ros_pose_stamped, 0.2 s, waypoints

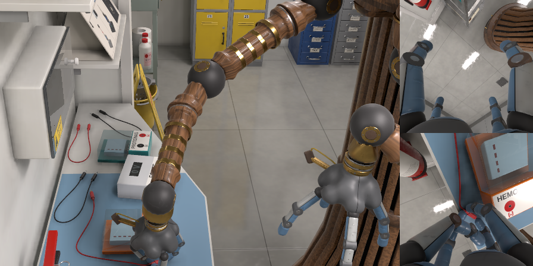R 704 137 21, 1 -25 -97, -98 -20 4, 0, tips 0 35 122, 12 0 179, 0 46 178, -12 0 179. L 372 455 317, 9 -5 -99, -31 -95 2, 195, tips 0 110 179, 110 0 179, 0 -110 179, -110 0 179. Base. Camera 948 1250 1127, -27 -81 -52, -96 29 3
right_pose: {position: {x: 0.7035, y: 0.1369, z: 0.0210}, orientation: {x: 0.769, y: -0.627, z: 0.083, w: 0.093}}
right_gripper: {position: 0.0000}
right_thumb: {thumb_x: 0.0000, thumb_y: 0.0346, thumb_z: 0.1216}
right_index: {index_x: 0.0119, index_y: 0.0004, index_z: 0.1791}
right_middle: {middle_x: -0.0001, middle_y: 0.0460, middle_z: 0.1778}
right_ring: {ring_x: -0.0125, ring_y: 0.0004, ring_z: 0.1791}
left_pose: {position: {x: 0.3719, y: 0.4554, z: 0.3173}, orientation: {x: 0.986, y: -0.157, z: 0.047, w: 0.020}}
left_gripper: {position: 0.1954}
left_thumb: {thumb_x: 0.0000, thumb_y: 0.1098, thumb_z: 0.1788}
left_index: {index_x: 0.1099, index_y: 0.0000, index_z: 0.1788}
left_middle: {middle_x: 0.0000, middle_y: -0.1098, middle_z: 0.1788}
left_ring: {ring_x: -0.1098, ring_y: 0.0000, ring_z: 0.1788}
base: {forward: 0.0000, left: 0.0000, turn_left: 0.000}

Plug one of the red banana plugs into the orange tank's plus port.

right_thumb: {thumb_x: 0.0000, thumb_y: 0.0346, thumb_z: 0.1214}
right_index: {index_x: 0.0024, index_y: -0.0006, index_z: 0.1731}
right_middle: {middle_x: -0.0001, middle_y: 0.0444, middle_z: 0.1797}
right_ring: {ring_x: -0.0009, ring_y: 0.0003, ring_z: 0.1725}
left_pose: {position: {x: 0.3721, y: 0.4555, z: 0.3172}, orientation: {x: 0.986, y: -0.157, z: 0.047, w: 0.019}}
base: {forward: 0.0000, left: 0.0002, turn_left: 0.000}
